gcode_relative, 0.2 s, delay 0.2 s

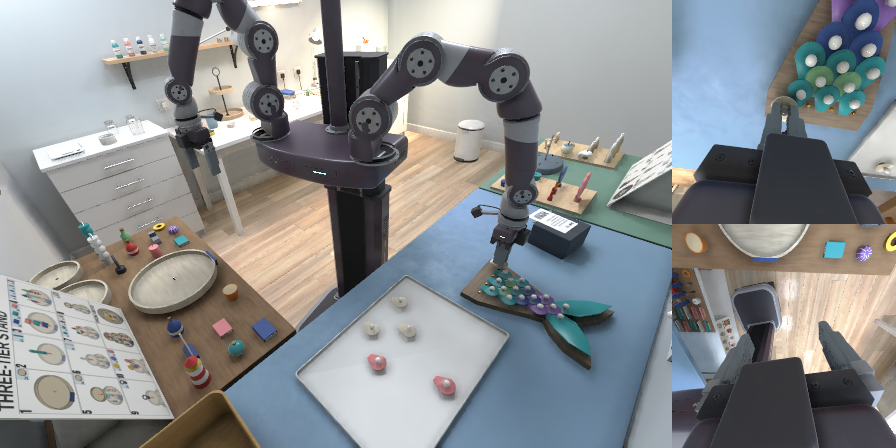R 258 -288 1100, 0 0 -100, 0 -100 0, 94. L -34 540 856, 0 1 -100, 98 -21 0, 12. Base. Camera 753 564 1489, -65 -49 -58, -55 83 -8

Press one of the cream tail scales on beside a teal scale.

T2 G91 G1 X0.3 Y0.5 Z-6.8 A0.0 B0.0 C0.0 S0.0
